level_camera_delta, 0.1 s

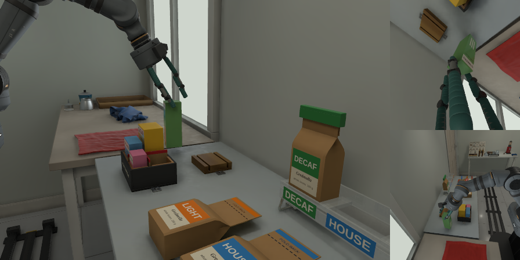R -67 141 926, 47 87 12, -85 49 -21, 54. Base. Camera 1113, 0 26 97, 100 0 0

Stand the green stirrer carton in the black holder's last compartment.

R500453489500499500498 B500500500
